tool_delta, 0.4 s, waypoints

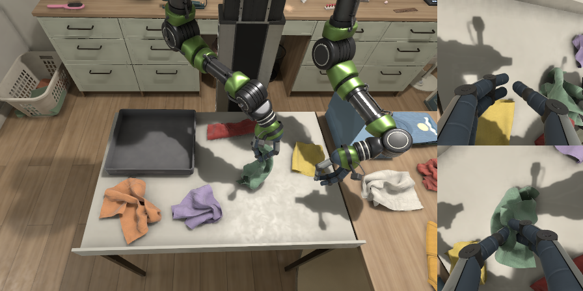R 182 741 451, 1 97 -26, -93 11 36, 0, tips 0 -5 146, 12 6 149, -12 15 145. L 371 751 373, -41 89 -18, -91 -39 14, 6, tips 0 12 146, 12 -11 147, -12 -11 147. Base. Camera 868, 3 83 55, 100 -3 0

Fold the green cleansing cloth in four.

R479476536498494490500t500508497i500489496m500500500 L500500500500500500501t500500500i500500500m500500500 B500500500
